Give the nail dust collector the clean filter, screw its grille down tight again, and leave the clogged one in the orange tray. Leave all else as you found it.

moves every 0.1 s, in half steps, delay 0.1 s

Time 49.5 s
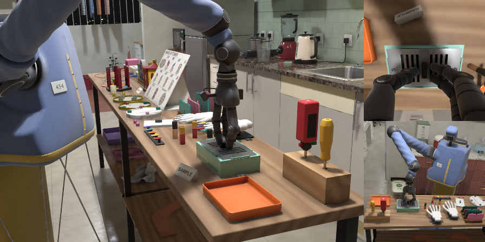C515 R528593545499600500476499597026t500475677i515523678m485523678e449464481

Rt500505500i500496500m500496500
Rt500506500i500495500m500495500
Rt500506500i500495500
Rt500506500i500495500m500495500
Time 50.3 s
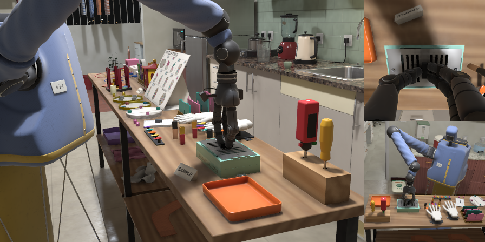C515 R528593545499600500476500597011t500483678i515516679m485517679e449464481

Rt500512494i500493496m500491496
Rt500517493i500490496m500488496
Ri500490496
hold
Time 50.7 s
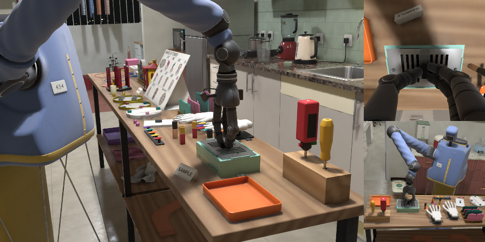C515 R528593545499600500476500597009t500485676i515515678m485517678e449465481

hold
R499482502i500489496
R499470502
R498464501500502500500
R498466494500504500500
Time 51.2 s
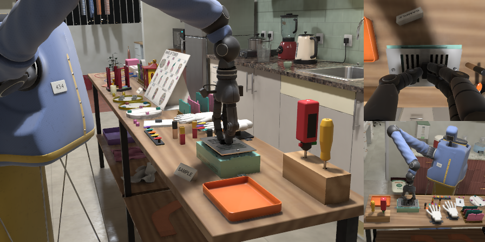C515 R528589545500600500476499597008t500485676i515515678m485517678e447462481

R500470479498512501500
R502478464498520501500
R504486449500528500500
R505492438500534500500e480512466
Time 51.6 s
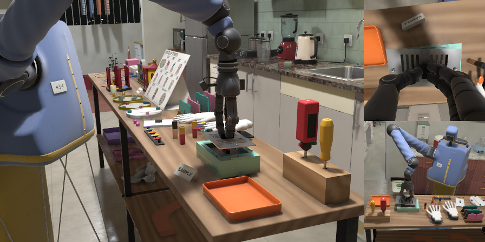C515 R529584538499600500490500599008t500485676i515515678m485517678e443462477

R505496434500538500500e480512468
R505496434498538501500e483514470
R503496434498536501500e482518468
R505496434498536499500e482518468
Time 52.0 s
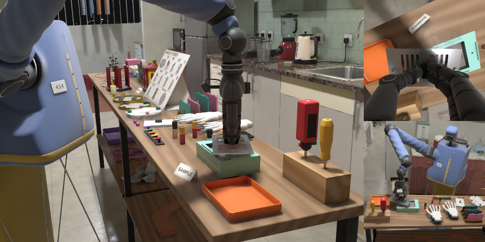C515 R530584523499600501517500598008t500485676i515515678m485517678e439465471

R505496434499536498500e483518470
R505496434500536500500e484518474
R505498434498538501500e486520475
R503498434498538501500e487518477
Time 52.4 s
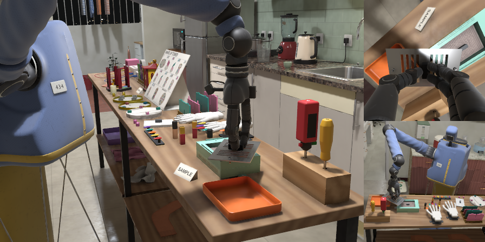C515 R531584508499600501544500590008t500485676i515515678m485517678e434468464

R505496434500536500500e487518477
R505496434500536500500e487518477
R505496434498536501500
R503496434498536499500
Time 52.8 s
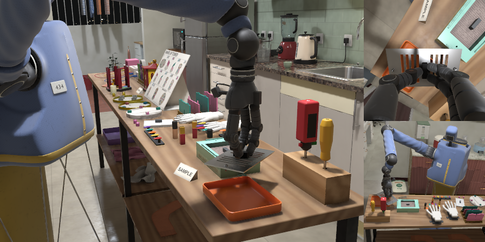C515 R533584493499600501566500575008t500485676i515515678m485517678e431471460

R503496434498536499500
R505496432498536501500
R505500434500536500500e498518488
R505506434500538500500e496520487
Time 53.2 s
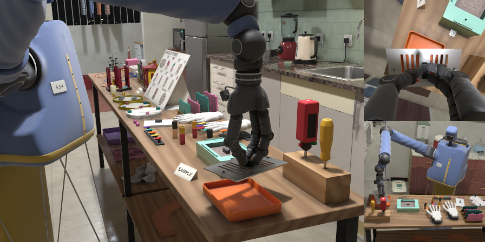C515 R534585478499600501584500554008t500485676i515515678m485517678e429474456

R503518434498536499500e499528484
R504532436498534499500e505536482
R505538446498530501500e508538485
R504534457500524500500e507534488
